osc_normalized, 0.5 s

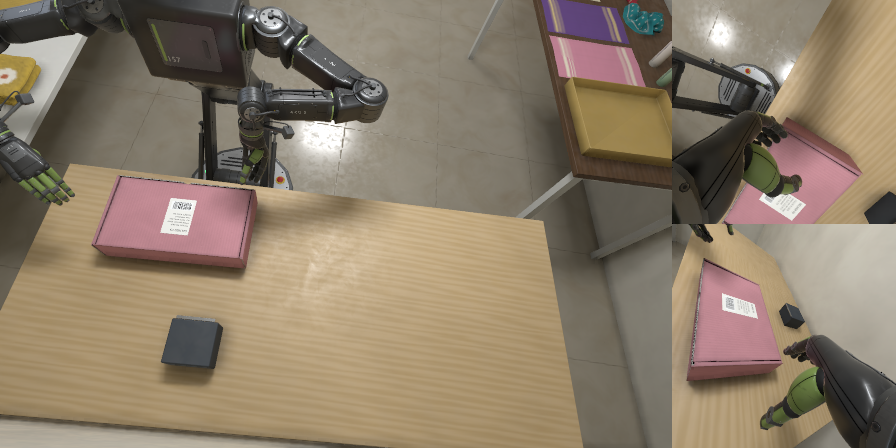R 465 -284 197, 10 12 -99, 57 81 16, 96, tips 15 -10 124, 21 102 126, 4 105 125, -12 105 122, -28 103 103. L 375 193 184, 71 -27 -65, 61 -23 76, 60, tips 15 -9 124, 21 -84 125, 4 -84 125, -13 -85 121, -27 -87 109. Base. Camera 910 390 1082, -43 5 -90, -8 99 10

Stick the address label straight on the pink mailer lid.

done
